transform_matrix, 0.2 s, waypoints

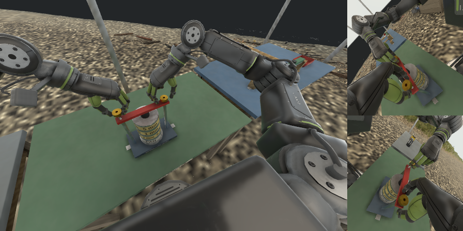R 417 -120 975, 0 1 -100, 0 100 1, 47, tips 15 16 124, 24 78 125, 7 77 126, -10 40 66, -22 39 60. L 391 53 996, 0 0 -100, 0 100 0, 24, tips 14 -26 124, 23 -66 125, 6 -65 126, -10 -43 56, -22 -42 51. Base. Head -22 52. Camera 92 -29 1292, 57 -23 -79, -38 -93 0
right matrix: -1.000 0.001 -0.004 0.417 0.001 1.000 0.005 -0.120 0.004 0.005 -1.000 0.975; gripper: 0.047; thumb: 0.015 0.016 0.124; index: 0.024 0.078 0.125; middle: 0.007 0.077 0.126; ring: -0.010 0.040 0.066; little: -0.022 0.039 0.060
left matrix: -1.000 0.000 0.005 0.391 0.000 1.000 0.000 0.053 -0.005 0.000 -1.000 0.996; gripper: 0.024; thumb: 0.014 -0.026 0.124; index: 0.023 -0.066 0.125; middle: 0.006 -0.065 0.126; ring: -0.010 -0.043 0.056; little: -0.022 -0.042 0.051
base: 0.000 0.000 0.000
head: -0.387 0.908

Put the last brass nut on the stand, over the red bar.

right matrix: -1.000 0.000 -0.003 0.416 0.000 1.000 0.006 -0.120 0.003 0.006 -1.000 0.968; gripper: 0.046; thumb: 0.015 0.017 0.124; index: 0.024 0.077 0.125; ring: -0.010 0.040 0.065; little: -0.021 0.039 0.059
left matrix: -1.000 0.000 0.005 0.391 0.000 1.000 -0.001 0.053 -0.005 -0.001 -1.000 0.996; gripper: 0.009; thumb: 0.014 -0.040 0.120; index: 0.022 -0.060 0.123; middle: 0.006 -0.058 0.123; ring: -0.011 -0.042 0.056; little: -0.021 -0.042 0.051
head: -0.384 0.907
